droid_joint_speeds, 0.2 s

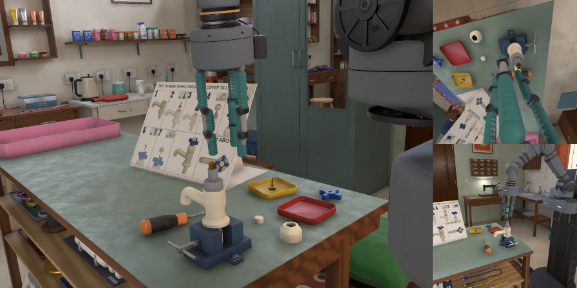R joints -57 75 30 101 -19 52 123, 518 -7 201, 6 -9 -99, -49 86 -11, 44. Torso joints 810. Base. Camera 24 435 365, 75 -62 -24, -65 -76 -6

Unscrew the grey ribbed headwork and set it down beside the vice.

[0.12, -0.28, 0.36, -0.37, 0.15, 0.38, 0.77, 0.65, 0.001, 0.000, 0.000, 0.00]
